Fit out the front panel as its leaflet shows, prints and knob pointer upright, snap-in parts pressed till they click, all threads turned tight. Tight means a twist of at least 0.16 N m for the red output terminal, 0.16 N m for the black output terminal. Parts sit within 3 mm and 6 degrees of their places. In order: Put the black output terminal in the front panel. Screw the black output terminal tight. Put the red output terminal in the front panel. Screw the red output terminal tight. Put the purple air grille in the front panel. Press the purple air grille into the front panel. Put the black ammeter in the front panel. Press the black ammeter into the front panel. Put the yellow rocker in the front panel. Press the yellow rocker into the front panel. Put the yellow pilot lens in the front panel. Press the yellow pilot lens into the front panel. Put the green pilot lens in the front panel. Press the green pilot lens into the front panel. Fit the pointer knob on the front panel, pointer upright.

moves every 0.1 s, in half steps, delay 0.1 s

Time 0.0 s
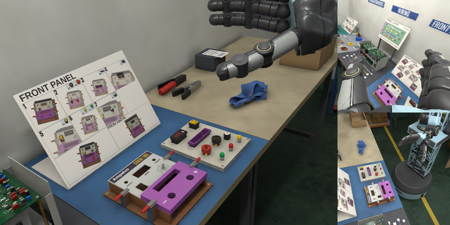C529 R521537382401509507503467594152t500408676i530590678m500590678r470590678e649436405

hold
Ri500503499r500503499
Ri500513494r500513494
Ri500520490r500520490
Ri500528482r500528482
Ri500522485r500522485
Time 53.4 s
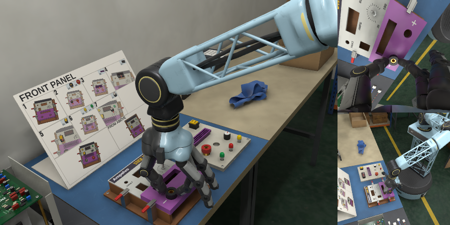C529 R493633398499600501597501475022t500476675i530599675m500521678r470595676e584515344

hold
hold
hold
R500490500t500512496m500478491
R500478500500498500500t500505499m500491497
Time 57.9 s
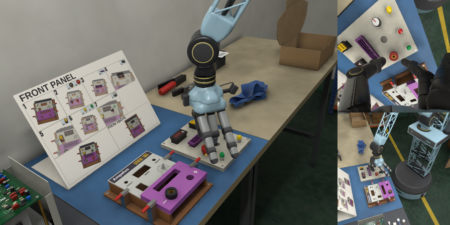C529 R519635453500600501530501405040t500467676i530624657m500530678r470625657e586473439

R502500501
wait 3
R500508500
R500518500
R502528501
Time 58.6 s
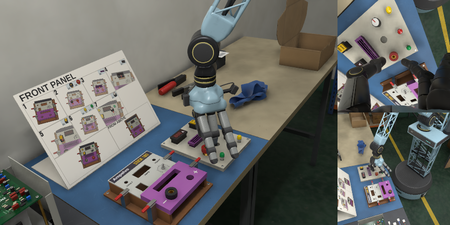C529 R519635453500600501529501404040t500467676i530624657m500530678r470625657e586473439

R502530501
R502528501
R500522500
hold
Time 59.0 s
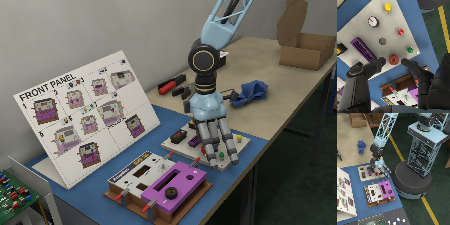C529 R520642454500600501529501404040t500467676i530624657m500530678r470625657e582477440

R500502500
hold
hold
hold
hold
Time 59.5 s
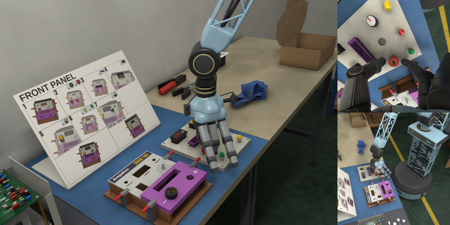C529 R519643454500600501529501404040t500467676i530624657m500530678r470625657e582477440

hold
Rt500503500m500496500
Rt500505500m500494500
hold
Rt500505500m500494500
Rt500505500m500494500
Rt500505500m500494500
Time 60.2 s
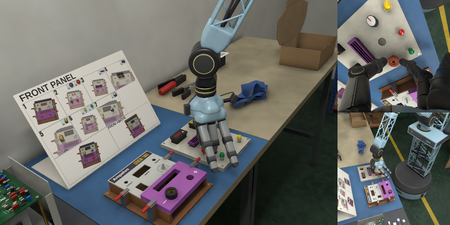C529 R519643454500600501529501404029t500472676i530624657m500524679r470625657e582477440

Rt500502499m500496498
Rt500506498i500498502m500488495r500497502
Rt500511496i500494505m500481492r500493506
Rt500513495i500490508m500479492r500493506
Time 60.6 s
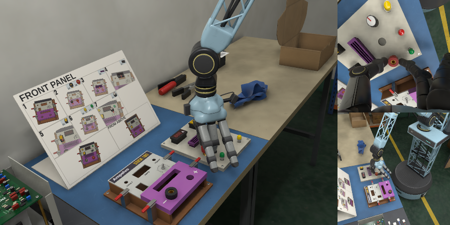C529 R519643454500600501529501404026t500473676i530624658m500522678r470624658e582477440

R500494500t500514495i500491507r500492506
R500484500i500492506r500492506
R501466498500494500500t500513496i500492505r500492506
R499450498500486500500i500492505r500492505
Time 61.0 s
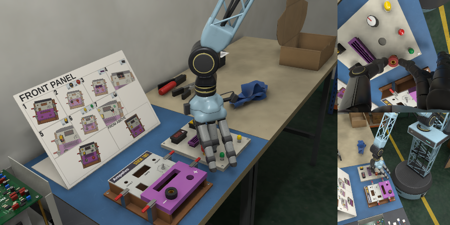C529 R519642454500600501529501404024t500474675i530614666m500521678r470614665e583477440

R494438482500466500500i500492505r500492505
R484432459500442500500i500492505r500493504e531466492
R475442429501426498500i500492505r500492504
R466464408501422498500
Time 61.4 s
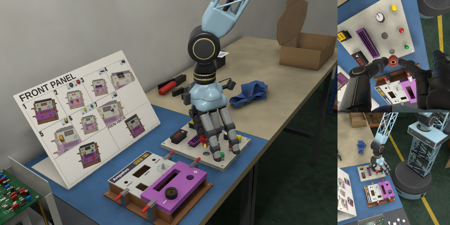C529 R517628448499600501556501417024t500474675i530603672m500521678r470605672e590469439

R461488395500428500500r500494503
R460498390500434500500r500494503
R463500395500444500500
R466504408500456500500
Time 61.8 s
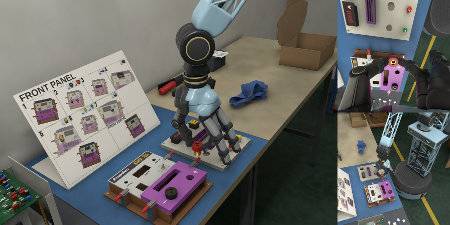C529 R511625430500600501586501449024t500474675i530599675m500521678r470598675e588470436

R473506431498466501500
R483510454498474501500
R492510477499482502500e490510489
hold
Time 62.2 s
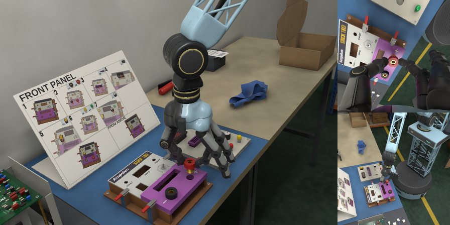C529 R505627415499600501597501476024t500474675i530599675m500521678r470595676e583475432

hold
R501498502
hold
hold
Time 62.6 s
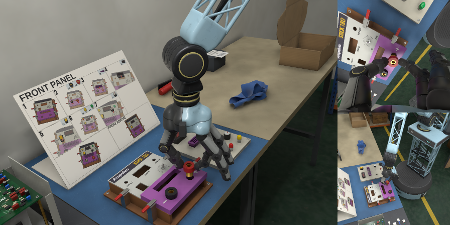C529 R505627414499600501597501478024t500474675i530599675m500521678r470595676e583475431

hold
Ri500507496r500509496
Ri500508495
Ri500508495r500509495
Ri500508495r500508495
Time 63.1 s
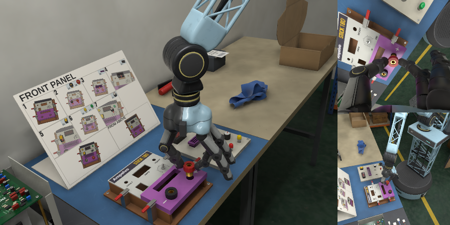C529 R505627414499600501597502477024t500474675i530603673m500521678r470601674e583475431

Ri500508495r500508495
Ri500508494r500508495
Ri500508494r500508494
Ri500508494r500508494
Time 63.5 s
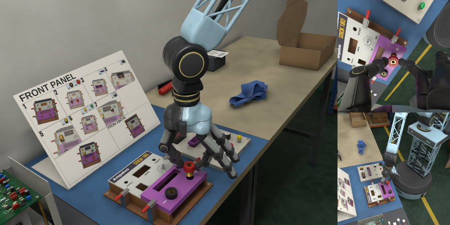C529 R505627414499600501597502477024t500474675i530613667m500521678r470610668e583475431

hold
hold
R500502500501500498500
R501504502
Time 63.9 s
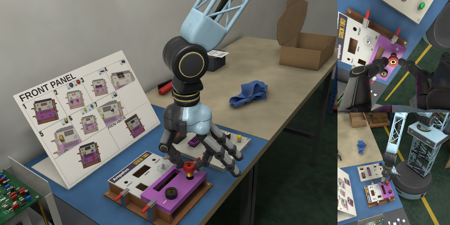C529 R505627414499600501597501477024t500474675i530621661m500521678r470618663e583475431

R501508502
R501510502
R502510501
R500510500
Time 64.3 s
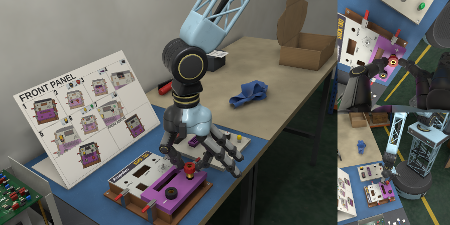C529 R505629414500600501597501477024t500474675i530621661m500521678r470618663e582476431

R500510500
R500510500
R500508500
R500508500
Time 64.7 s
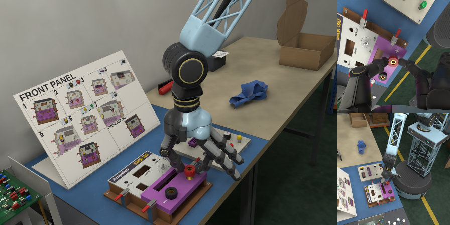C529 R505631414500600501597501478024t500474675i530621661m500521678r470618663e581477431

R499510502
R500510500
R500508500
hold
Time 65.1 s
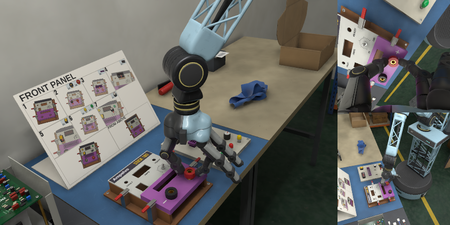C529 R505633414500600501597501478024t500474675i530621661m500521678r470618663e580478431

hold
R500500500500522500500
R500498500500550500500
R500498500500582500500
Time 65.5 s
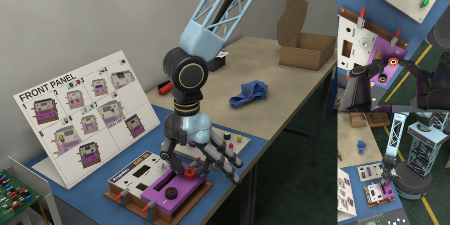C529 R505634414500600501596501473024t500474675i530621661m500522678r470618663e580478431

R500498500500602500500
R500498500500614500500e501492440
R500498500500616500500
R500496500500616500500
